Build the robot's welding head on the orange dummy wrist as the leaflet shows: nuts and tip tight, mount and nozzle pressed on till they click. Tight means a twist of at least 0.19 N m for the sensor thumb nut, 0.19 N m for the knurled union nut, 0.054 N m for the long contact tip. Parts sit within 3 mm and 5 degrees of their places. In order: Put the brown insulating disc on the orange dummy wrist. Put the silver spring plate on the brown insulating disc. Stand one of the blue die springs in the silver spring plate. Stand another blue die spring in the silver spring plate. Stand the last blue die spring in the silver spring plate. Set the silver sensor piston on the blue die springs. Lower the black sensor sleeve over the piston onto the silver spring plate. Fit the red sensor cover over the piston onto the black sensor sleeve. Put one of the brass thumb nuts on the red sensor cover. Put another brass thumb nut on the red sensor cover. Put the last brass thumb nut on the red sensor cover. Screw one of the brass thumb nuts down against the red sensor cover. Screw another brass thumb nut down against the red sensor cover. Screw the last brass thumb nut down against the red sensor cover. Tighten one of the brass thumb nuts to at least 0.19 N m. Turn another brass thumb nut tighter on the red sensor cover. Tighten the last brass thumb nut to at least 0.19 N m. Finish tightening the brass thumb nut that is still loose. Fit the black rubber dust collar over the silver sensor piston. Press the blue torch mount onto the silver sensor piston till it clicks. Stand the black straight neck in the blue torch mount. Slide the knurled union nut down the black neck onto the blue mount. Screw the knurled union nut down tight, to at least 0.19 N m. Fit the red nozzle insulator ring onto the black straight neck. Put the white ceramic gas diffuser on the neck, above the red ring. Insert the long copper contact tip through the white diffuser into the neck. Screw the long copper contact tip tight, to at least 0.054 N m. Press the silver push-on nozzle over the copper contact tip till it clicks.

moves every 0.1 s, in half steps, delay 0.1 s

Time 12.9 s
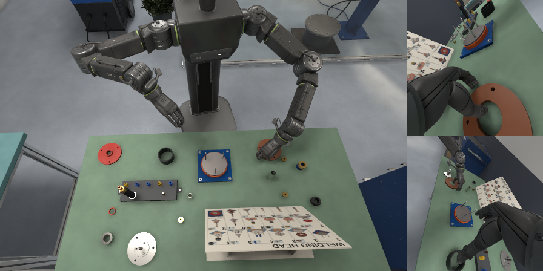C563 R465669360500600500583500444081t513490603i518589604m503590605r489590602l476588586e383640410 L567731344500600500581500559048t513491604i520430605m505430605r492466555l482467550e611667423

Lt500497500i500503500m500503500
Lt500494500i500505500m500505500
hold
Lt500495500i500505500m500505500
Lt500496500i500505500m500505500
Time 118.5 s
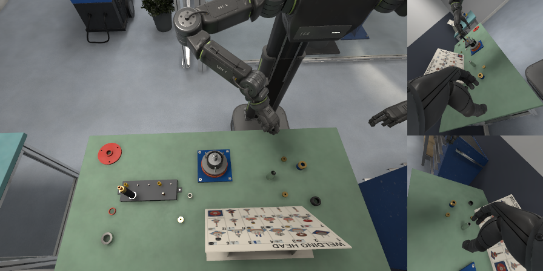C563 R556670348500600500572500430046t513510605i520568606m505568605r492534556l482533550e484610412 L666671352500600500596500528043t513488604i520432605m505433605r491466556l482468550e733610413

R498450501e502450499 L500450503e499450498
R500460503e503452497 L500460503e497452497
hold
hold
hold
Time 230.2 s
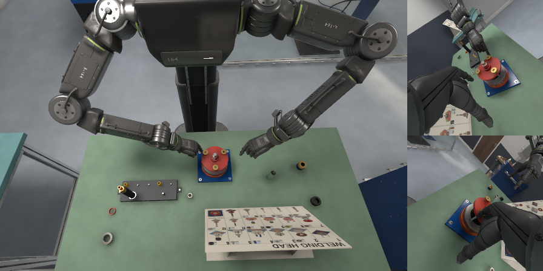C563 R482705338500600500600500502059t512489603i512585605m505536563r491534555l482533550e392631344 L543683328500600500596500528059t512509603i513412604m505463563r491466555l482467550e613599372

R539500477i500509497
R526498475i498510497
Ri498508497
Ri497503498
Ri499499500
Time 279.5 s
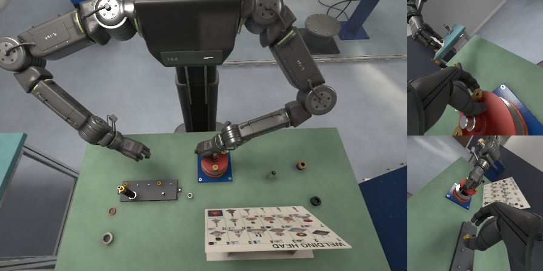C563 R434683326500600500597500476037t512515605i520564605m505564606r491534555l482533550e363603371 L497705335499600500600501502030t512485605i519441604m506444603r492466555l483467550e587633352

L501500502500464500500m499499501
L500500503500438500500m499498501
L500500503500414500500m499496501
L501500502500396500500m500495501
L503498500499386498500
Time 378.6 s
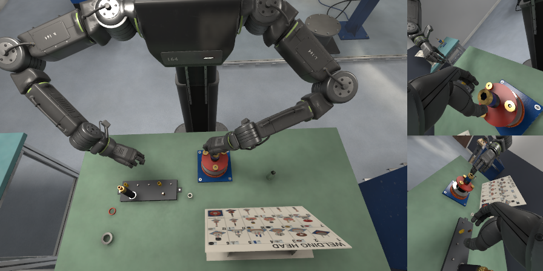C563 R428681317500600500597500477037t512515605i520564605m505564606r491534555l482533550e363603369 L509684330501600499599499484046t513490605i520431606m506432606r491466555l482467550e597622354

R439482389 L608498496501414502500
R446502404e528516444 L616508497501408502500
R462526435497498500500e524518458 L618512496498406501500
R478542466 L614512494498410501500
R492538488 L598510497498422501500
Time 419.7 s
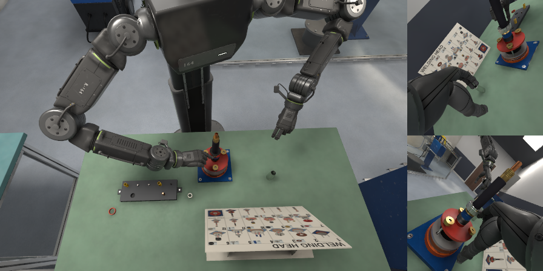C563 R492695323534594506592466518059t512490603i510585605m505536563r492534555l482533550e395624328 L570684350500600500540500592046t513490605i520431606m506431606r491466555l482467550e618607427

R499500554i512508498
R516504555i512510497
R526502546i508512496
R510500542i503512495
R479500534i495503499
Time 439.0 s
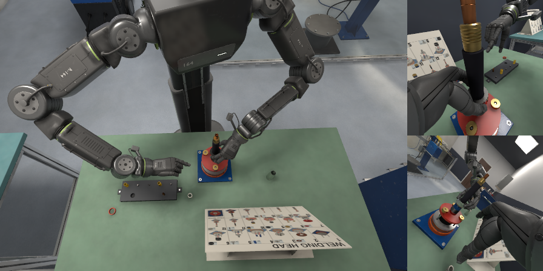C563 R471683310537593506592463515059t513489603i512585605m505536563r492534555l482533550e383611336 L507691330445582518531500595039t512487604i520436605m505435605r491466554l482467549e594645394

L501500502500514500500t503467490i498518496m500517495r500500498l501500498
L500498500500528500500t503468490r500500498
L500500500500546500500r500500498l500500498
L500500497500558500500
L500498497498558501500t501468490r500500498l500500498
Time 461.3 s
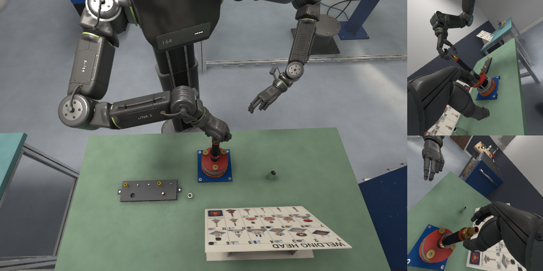C563 R507655330499600498597500477040t513513605i520565606m506566606r491534555l482533550e410620332 L553684378469592477574538555059t513496604i520425605m505425605r492466556l482467550e596610458

R496494453500502500500t500501500i500499500m500499500r500499500l500500501
R492552430502504499500t500503500i500497500m500498500l500500499
R490594416t499497500i500501500m500501500r500500501l500500501
R487616408502504499500t500498500
R479626412500504500500
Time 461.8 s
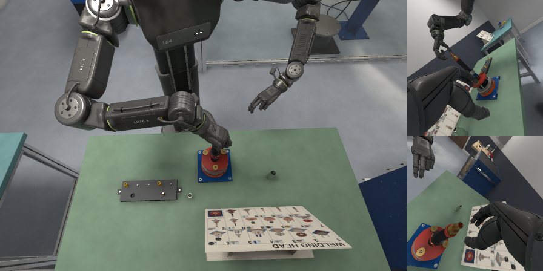C563 R507655320499600499597500475031t513518604i520561605m505562605r491533555l482533549e410618331 L553684378469592477574538555059t513496604i520425605m505425605r492466556l482467550e596610458

R469630416499506498500
R456632425499506498500
R444634432499506498500
R432632443e487534522
R421632452500506500500e486532523
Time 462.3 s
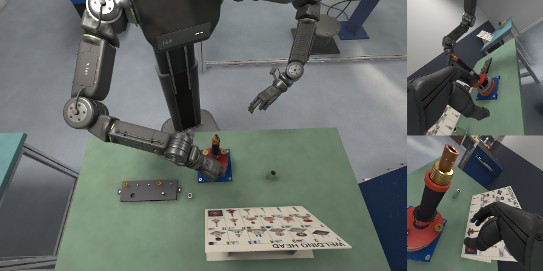C563 R501680304500600500596500473034t513516604i520562605m505563605r491534556l482533550e409626335 L553684378469592477574538555059t513496604i520425605m505425605r492466556l482467550e596610458

R414630458
R410628464500506500500
R417626471
R429622476497504500500
R452606484
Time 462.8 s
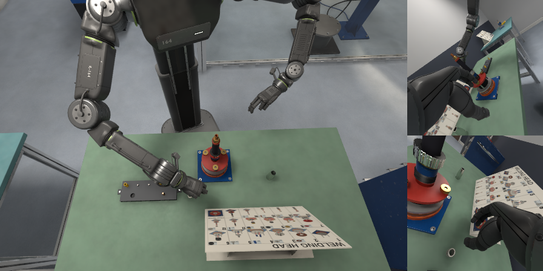C563 R486706295500600501595500470034t513516604i520562605m505563605r491534556l482533550e407633340 L553684378469592477574538555059t513496604i520425605m505425605r492466556l482467550e596610458

R474586494
R487558500498502501500
hold
hold
hold
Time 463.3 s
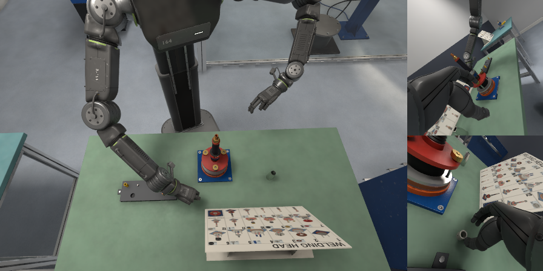C563 R480722293500600500595500469034t513516604i520562605m505563605r491534556l482533550e412640344 L553684378469592477574538555059t513496604i520425605m505425605r492466556l482467550e596610458

hold
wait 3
R500498500
hold
R500498500
hold
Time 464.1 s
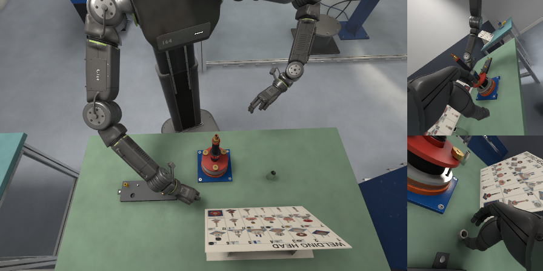C563 R480722293500600500595500468034t513516604i520562605m505563605r491534556l482533550e413640344 L553684378469592477574538555059t513496604i520425605m505425605r492466556l482467550e596610458

hold
R497514505
R494532508500500497500
R494542508
R497540505
R497528503500500500500
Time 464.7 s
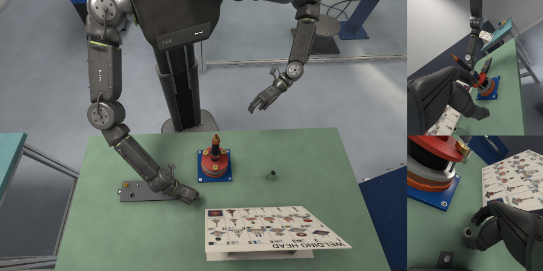C563 R479727294501600500595500468034t513516604i520562605m505563605r491534556l482533550e415642345 L553684378469592477574538555059t513496604i520425605m505425605r492466556l482467550e596610458

hold
hold
Rt500502500i500498500m500498500
Rt500504500i500496500m500496500
hold
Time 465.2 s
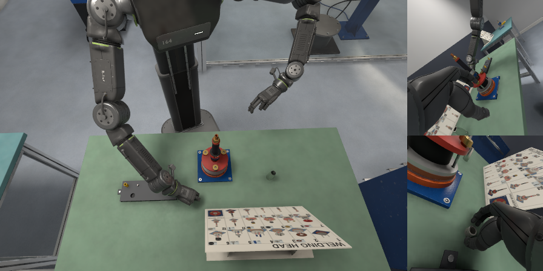C563 R479730294500600500595500468032t513517604i520561605m505562605r491534556l482533550e418644346 L553684378469592477574538555059t513496604i520425605m505425605r492466556l482467550e596610458

Rt500504500i500496500m500496500
Rt500503500i500496500m500496500
Rt500503500i500496500m500496500
Rt500503500i500496500m500496500
Rt500503500i500496500m500496500
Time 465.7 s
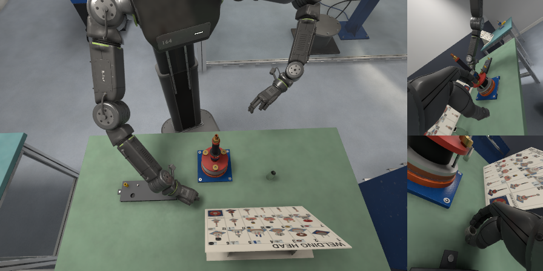C563 R479730294500600500595500468021t513522604i520555605m505556605r491534556l482533550e418644346 L553684378469592477574538555059t513496604i520425605m505425605r492466556l482467550e596610458

Rt499503500i500496500m500496500
Rt499503500i500496500m500496500
Rt500499500i500501500m500496500
Rt501502500i500499500m500499500
Rt501508498i500497499m500498499r500500499l500500499
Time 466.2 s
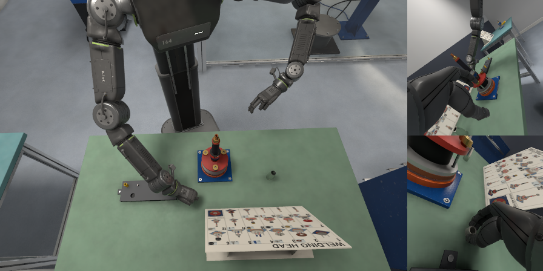C563 R479730294500600500595500468016t512523605i520552605m505551605r491534556l482533550e418644346 L553684378469592477574538555059t513496604i520425605m505425605r492466556l482467550e596610458

Rt501510498i499496499r500500497l501500498
Rt500507498
Rt500507498m500497498l501500498
Rr500500498l500500498
Rt501508498i500496499r500500498
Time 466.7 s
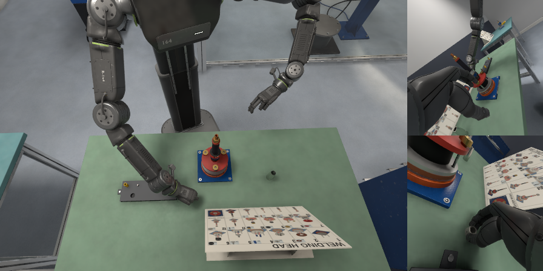C563 R479730294500600500595500468014t513525604i519552605m505552605r491534553l482533548e418644346 L553684378469592477574538555059t513496604i520425605m505425605r492466556l482467550e596610458

Rr500500498l500500498
Rr500500498
Rr500500498l500501498
R498494501t501509498i499495499m500495499r500500498
R498480501r500501498l500501498
R498462501t501510497i499494498
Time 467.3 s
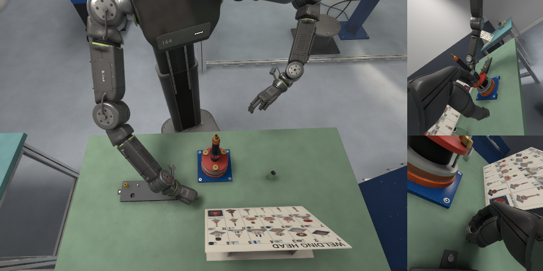C563 R479730294500600500595500468014t513525604i520551605m505552605r492534549l482534545e418644346 L553684378469592477574538555059t513496604i520425605m505425605r492466556l482467550e596610458

R500442503m500495498r500501499e458466479
R504426502t501511497r500501499l500501499
R531408499i499494498
R561394500r500501499
R591386498
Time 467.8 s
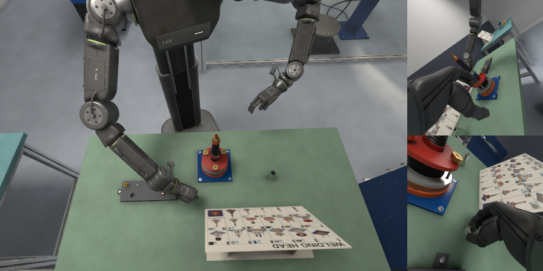C563 R481719294500600500595500468013t513525604i520551605m505551605r492535548l482535543e411638343 L553684378469592477574538555059t513496604i520425605m505425605r492466556l482467550e596610458

R605382496
R612380498
R610376502
R601372513
R589366526e542450469
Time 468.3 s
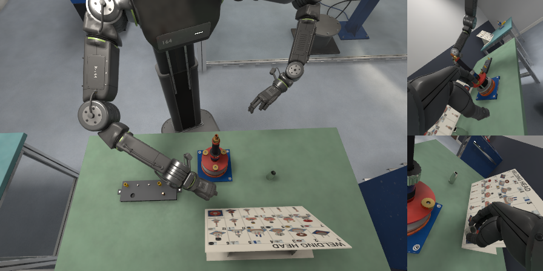C563 R501696293500600500595500468013t513525604i520551605m505551605r492536547l481535543e417630336 L553684378469592477574538555059t513496604i520425605m505425605r492466556l482467550e596610458

R566362546e519446470
R543360566
R515364585
R493370599
R477376607
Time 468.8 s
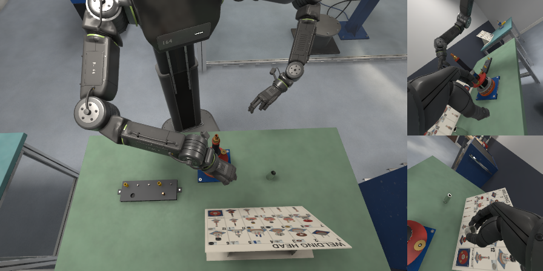C563 R514669302500600500595500468013t513525604i520551605m505551605r492536547l481535543e420620330 L553684378469592477574538555059t513496604i520425605m505425605r492466556l482467550e596610458

R468380613
R462390615503498500500
R461404611
R470456584
R481504551e487500503
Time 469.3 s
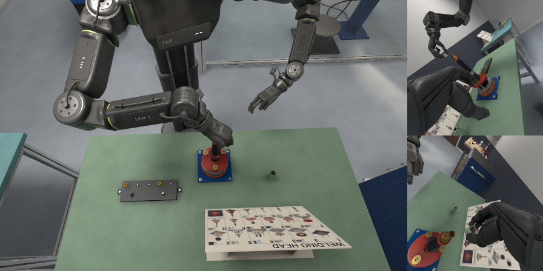C563 R509646323501600500595499468013t513525604i520551605m505551605r492536547l481535543e412613329 L553684378469592477574538555059t513496604i520425605m505425605r492466556l482467550e596610458

R490526522
R494522508
hold
hold
hold
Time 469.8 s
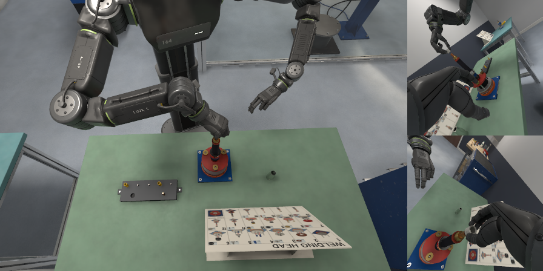C563 R507647329501600501595500469013t513525604i520551605m505551605r492536547l481535543e410613329 L553684378469592477574538555059t513496604i520425605m505425605r492466556l482467550e596610458

hold
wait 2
Rt502511497m499494497r500501500
hold
hold
R498506504496500501500
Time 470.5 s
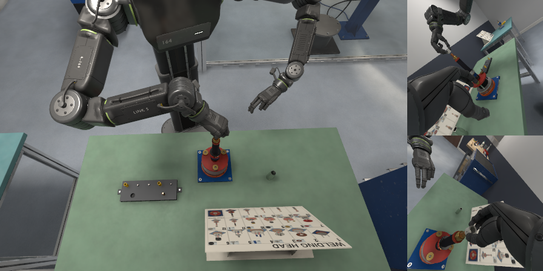C563 R507647329500600501595500469013t513525604i520551605m505551605r492536547l481535543e410613329 L553684378469592477574538555059t513496604i520425605m505425605r492466556l482467550e596610458

R500512506
R500518506496500501500
R498520504
R497516503
hold
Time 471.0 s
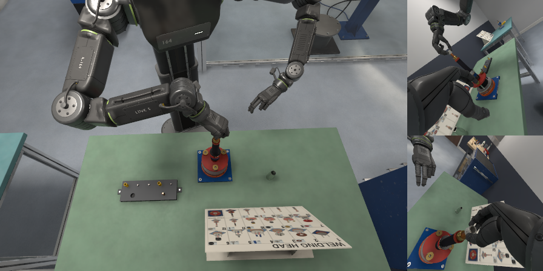C563 R507650330500600499595500469013t514525604i520551605m504551604r492536547l481535543e411614330 L553684378469592477574538555059t513496604i520425605m505425605r492466556l482467550e596610458

Rt500512497m501496499
hold
hold
hold
R498508501m499494497
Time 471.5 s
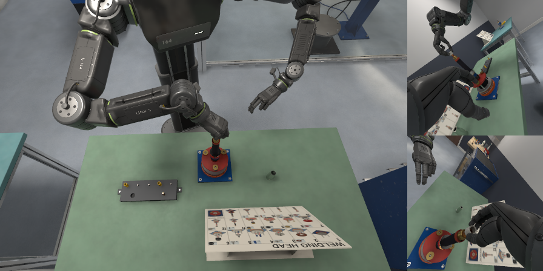C563 R507651330500600499595500469013t513525604i520551605m506551605r492536547l481535543e410615330 L553684378469592477574538555059t513496604i520425605m505425605r492466556l482467550e596610458

R498516501
R498522501
R497520500
R496514501
R496508501
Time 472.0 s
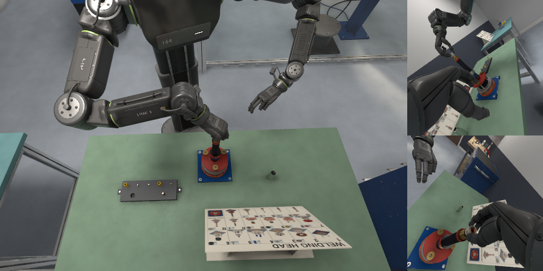C563 R507654330500600499595500469013t512525604i520551605m505551605r492536547l481535543e410617330 L553684378469592477574538555059t513496604i520425605m505425605r492466556l482467550e596610458

hold
hold
R498500501
hold
Rt501509498i499496499m500496499
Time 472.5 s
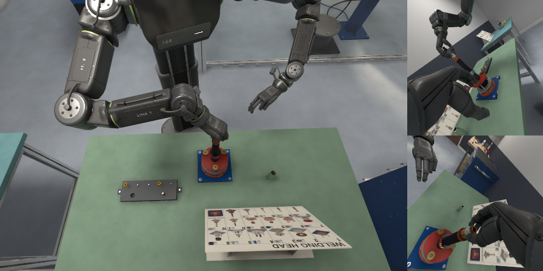C563 R507655330500600499595500469013t512525604i520551605m505551605r492536547l481535543e410617331 L553684378469592477574538555059t513496604i520425605m505425605r492466556l482467550e596610458

Rt500503499i500499499m500499499
Rt500499500i500501500m500501500
Rt500499500i500501500m500501500
Rt500498500i500502500m500502500
Rt500498500i500503500m500502500
Rt500495500i500507500m500506500r500499501l500499501
Ri500507500m500507500r500500503l500500502
Rr500498505l500499503
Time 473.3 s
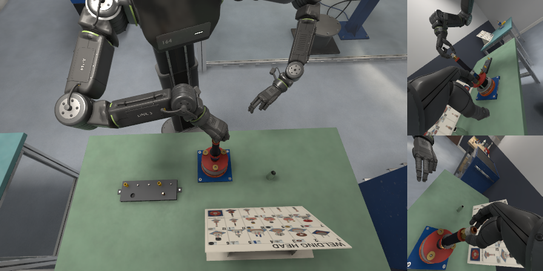C563 R507655330500600499595500469024t512520605i520557605m505556605r492536548l481535543e410617331 L553684378469592477574538555059t513496604i520425605m505425605r492466556l482467550e596610458

Rr500499503l501498505
Rr500498503
Rr500499503l500500502
Rl500500501
Rl500500501
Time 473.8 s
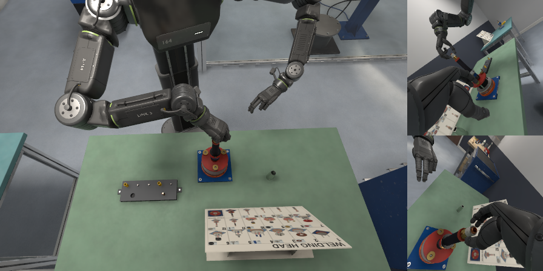C563 R507655330500600499595500469030t512518605i520560605m505560605r492534553l482533548e410617331 L553684378469592477574538555059t513496604i520425605m505425605r492466556l482467550e596610458

Rr500500502
Rl500500501
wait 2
R497474503
R494454500t501503500i500498500m501498500
R485446486i500499500m500499500
R474462467t501508498i499497499m500497499r500500498l501500499
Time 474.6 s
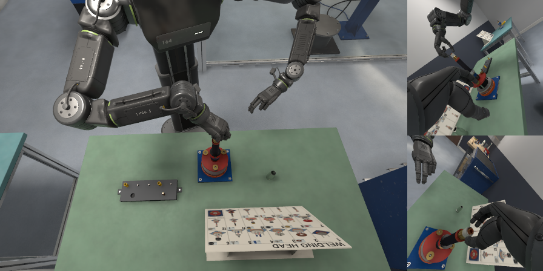C563 R507651329500600498595500469028t512519605i520559605m505560605r492534556l482533550e410616330 L553684378469592477574538555059t513496604i520425605m505425605r492466556l482467550e596610458

R456506440t500501500i499500500m500499500r499500500l501500500
R441552419t500503499i500498500m500498500
R429588408t500498501i500500501r500500501
R423604405t500501500m500500501
R416610409t500505499i500498499m500498499r500500499l500500499
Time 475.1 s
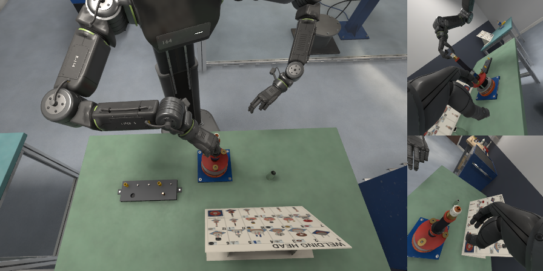C563 R498657316500600499595500469022t513523604i520558605m505557605r492534556l482533550e402615332 L553684378469592477574538555059t513496604i520425605m505425605r492466556l482467550e596610458

R410614417500502500500t500499500i500499500m500499500r500501500l500500501e454516526
R400614428l500500501
R394616438
R387614452
R381614463r500499500
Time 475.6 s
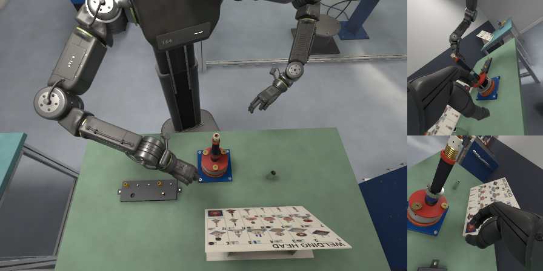C563 R480680301500600500595500469022t513522604i520557605m505556605r492534556l482533550e393618338 L553684378469592477574538555059t513496604i520425605m505425605r492466556l482467550e596610458

R377612474
R375612481
R385612486
R397612488
R430604492
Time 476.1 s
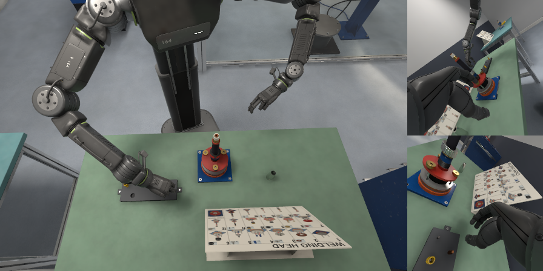C563 R456702296500600500595500468022t513522604i520557605m505556605r492533556l482533550e385623345 L553684378470592477574538555059t513496604i520425605m505425605r492466556l482467550e596610458

R461590497
R484560500
hold
hold
R498502501500500500500
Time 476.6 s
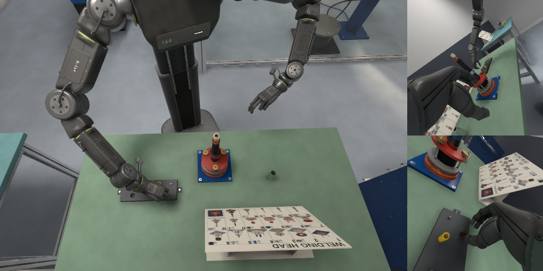C563 R450716295500600499595500468022t513522604i520557605m505556605r492533556l482533550e388631348 L553684378470593477574538555059t513496604i520425605m505425605r492466556l482467550e596610458

hold
hold
hold
R501516502
R503534503
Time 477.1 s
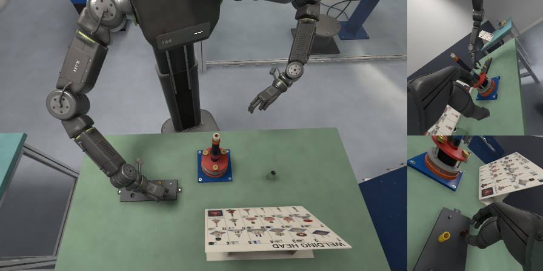C563 R450716295500600500595500468022t513522604i520557605m505556605r492533556l482533550e388631348 L553684378469593477574538555059t513496604i520425605m505425605r492466556l482467550e596610458

R501544504
R500540503500500500500
R500528503
Re513506497
R498504501500500500500
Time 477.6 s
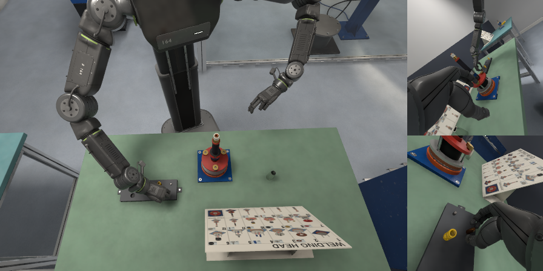C563 R450724296500600500595500469022t513522604i520557605m505556605r492533556l482533550e392636349 L553684378470593477574538555059t513496604i520425605m505425605r492466556l482467550e596610458

Rt500502500i500497500m500498500
R498500501t500504500i500494500m500496500
Rm500496500
Rt500504500i500494499m500496500
Rt500503500i500494500m500496500
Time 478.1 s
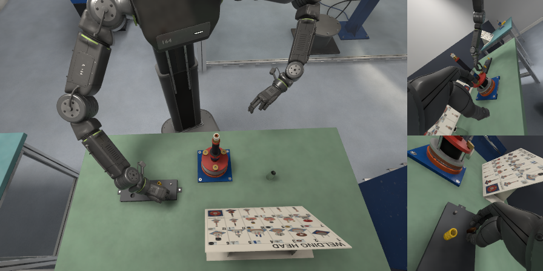C563 R450724295500600500595500468014t513525604i520552606m505553605r492533556l482533550e393636349 L553684378469593477574538555059t513496604i520425605m505425605r492466556l482467550e596610458

Rt500503500i500495500m500496500
Rt500503500i500495500m500495500
Rt500504500i500494499m500495500
Ri500496500m500495500
Rt500501500i500499500m500499500
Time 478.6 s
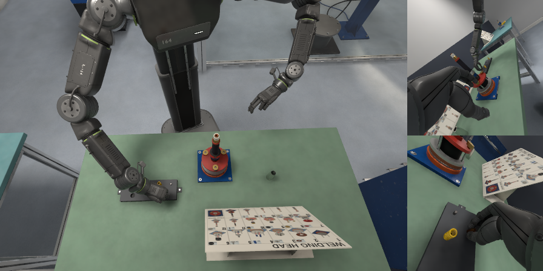C563 R450724295500600500595500468004t513529605i520544606m505547606r492533556l482533550e393636349 L553684378469592477574538555059t513496604i520425605m505425605r492466556l482467550e596610458

Rt500506498i499498499m500498498r500500499l500500499
Rt501511496i498496497m500496497r500500497l500500498
Rt501512496i498495498m500495497l501500498
Ri499494498m500494497l501500498
Rr500500498l501500498
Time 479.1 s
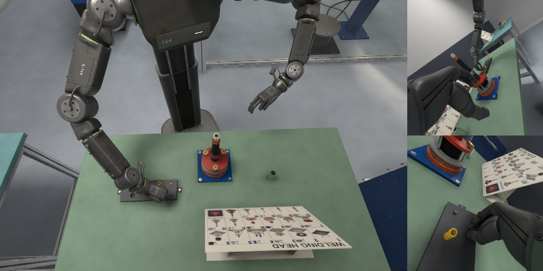C563 R450724295500600500595500468002t513531604i520545605m505547605r492533553l482533549e393636349 L553684378469592477574538555059t513496604i520425605m505425605r492466556l482467550e596610458

Rr500500498
Rm499493497r500500498l500500498
R498498501
Rr500500498l500500498
R498496501
